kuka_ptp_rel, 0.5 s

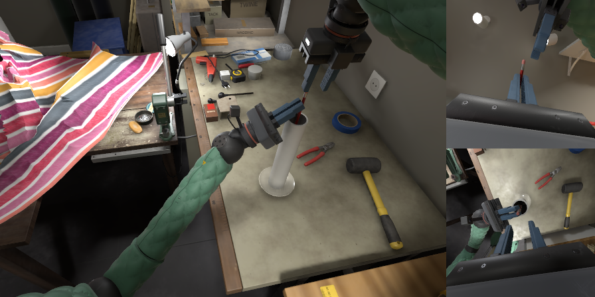R joints 94 22 -82 90 91 -93 -154, 830 53 428, 8 9 -99, 67 -74 -2, 33. L joints 17 4 -8 106 -69 27 -86, 840 79 351, 61 -56 56, -67 -74 0, 6. Torso joints 744. Camera 318 -34 761, 55 34 -76, 55 -83 3

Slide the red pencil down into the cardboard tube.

R: PTP_REL {A1 -0.90, A2 -4.49, A3 -1.95, A4 -6.60, A5 0.58, A6 -3.48, A7 -2.19}
L: PTP_REL {A1 -0.40, A2 -0.31, A3 0.32, A4 -0.13, A5 0.38, A6 0.50, A7 -0.77}
